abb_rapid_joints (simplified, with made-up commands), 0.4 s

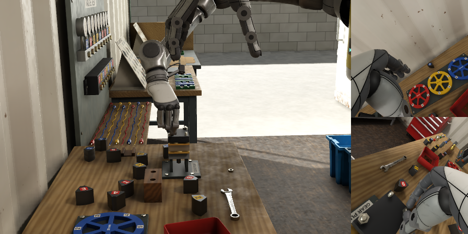R joints 85 58 -119 86 -23 44 73, 573 -192 973, 0 -1 -100, -27 96 -1, 0, tips 18 39 122, 19 62 124, 7 47 75, -11 44 67. L joints 85 102 -67 122 -92 67 -135, 499 342 1266, 0 0 -100, -100 0 0, 104, tips 9 10 133, 25 -112 135, 6 -113 135, -11 -113 131. Torso joints 835. Base. Camera 571 1071 1349, -1 -97 -25, -100 2 -2
T_ROB_R: MoveAbsJ [84.9,57.8,-119.3,86.2,-23.5,44.2,72.7], v10, fine, tool0;
T_ROB_R: g_MoveTo 0.0;
T_ROB_R: Set_thumb [17.7,38.7,121.8];
T_ROB_R: Set_index [19.3,61.7,123.6];
T_ROB_R: Set_middle [7.2,47.1,75.1];
T_ROB_R: Set_ring [-10.7,44.3,67.3];
T_ROB_L: MoveAbsJ [85.1,102.5,-67.3,121.9,-92.2,66.6,-135.5], v10, fine, tool0;
T_ROB_L: g_MoveTo 103.7;
T_ROB_L: Set_thumb [8.8,9.9,133.1];
T_ROB_L: Set_index [24.9,-112.5,134.8];
T_ROB_L: Set_middle [6.5,-112.6,135.3];
T_ROB_L: Set_ring [-11.4,-113.1,131.3];
Set_torso [835.4];
Set_base [0.0,0.0,0.0];

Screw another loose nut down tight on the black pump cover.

T_ROB_R: MoveAbsJ [90.9,63.9,-131.5,108.4,-17.0,-4.0,109.0], v300, fine, tool0;
T_ROB_R: Set_thumb [17.8,43.6,120.6];
T_ROB_R: Set_index [19.8,56.5,121.1];
T_ROB_R: Set_middle [7.1,46.9,75.6];
T_ROB_R: Set_ring [-10.7,43.9,67.5];
T_ROB_L: MoveAbsJ [85.1,102.4,-67.3,121.7,-92.2,66.7,-135.6], v10, fine, tool0;
Set_base [-0.1,0.0,0.0];
